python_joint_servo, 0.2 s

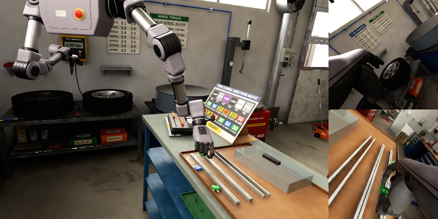R joints -54 42 73 32 -58 157, -143 -652 41, -2 -1 -100, -93 -37 2, 14, tips 15 25 108, 23 65 110, 5 45 63, -12 43 57, -28 40 51. L joints -25 5 135 0 -45 -2, 408 288 310, 47 8 -88, -88 10 -46, 96, tips 15 12 123, 26 -105 124, 5 -106 125, -16 -106 122, -40 -102 103. Torso joints 714. Base. Camera -1004 -588 508, 94 14 -29, 17 -98 5
right.servo_j([-0.942, 0.739, 1.269, 0.564, -1.009, 2.749])
right.gripper.move(0.014)
right.move_thumb(0.015, 0.025, 0.108)
right.move_index(0.023, 0.065, 0.110)
right.move_middle(0.005, 0.045, 0.063)
right.move_ring(-0.012, 0.043, 0.057)
right.move_little(-0.028, 0.040, 0.051)
left.servo_j([-0.437, 0.086, 2.357, -0.004, -0.786, -0.040])
left.gripper.move(0.096)
left.move_thumb(0.015, 0.012, 0.123)
left.move_index(0.026, -0.105, 0.124)
left.move_middle(0.005, -0.106, 0.125)
left.move_ring(-0.016, -0.106, 0.122)
left.move_little(-0.040, -0.102, 0.103)
torso.move(0.714)
base.move(0.000, 0.000, 0.000)

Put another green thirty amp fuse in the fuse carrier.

right.servo_j([-0.935, 0.769, 1.331, 0.569, -1.095, 2.770])
right.gripper.move(0.000)
right.move_thumb(0.016, 0.031, 0.106)
right.move_index(0.023, 0.057, 0.107)
right.move_little(-0.027, 0.040, 0.052)
left.servo_j([-0.434, 0.084, 2.356, -0.004, -0.786, -0.041])
